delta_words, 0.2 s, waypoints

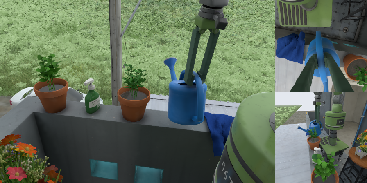R 219 296 642, -1 100 10, -98 1 -19, 16. Camera 552, 2 49 87, 100 -4 0

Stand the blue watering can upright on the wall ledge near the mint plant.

R left 23 down 14 away 14 tipaway 2 cw 9 tipleft 1 close 16
